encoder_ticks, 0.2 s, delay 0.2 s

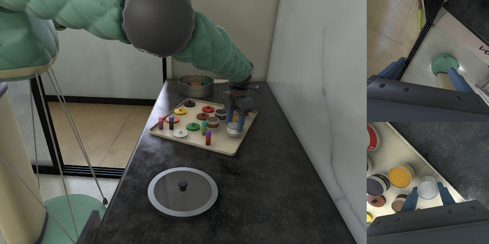R joints 81 47 -108 95 -99 66 -147, 786 -290 44, 0 0 -100, 29 -96 0, 49. L joints -11 65 12 139 73 -108 41, 457 451 242, 0 0 -100, 0 -100 0, 110. Torso joints 801. Base. Camera 393 -1066 515, 22 85 -47, 97 -24 0
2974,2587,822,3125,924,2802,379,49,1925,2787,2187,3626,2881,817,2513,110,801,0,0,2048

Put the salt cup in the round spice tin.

3004,2589,834,3157,938,2837,400,41,1924,2787,2188,3626,2882,817,2513,110,801,0,0,2048
